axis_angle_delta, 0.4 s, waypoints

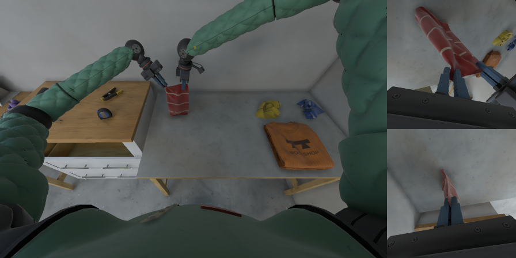R 792 60 1091, 6 14 -99, -100 0 -6, 3. L 791 172 1106, -14 -55 -82, 9 -84 54, 10. Base. Head 0 53. Camera 141 2 1552, 60 0 -80, 0 -100 0

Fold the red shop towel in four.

right position: -4.2 0.1 -4.6; rotation: -0.07 -0.99 0.10 3.4; gripper: 0.1
left position: -4.5 0.1 -4.8; rotation: -0.05 -1.00 0.01 4.6; gripper: 0.6
base: 0.0 0.0 0.0
head: -0.1 0.0
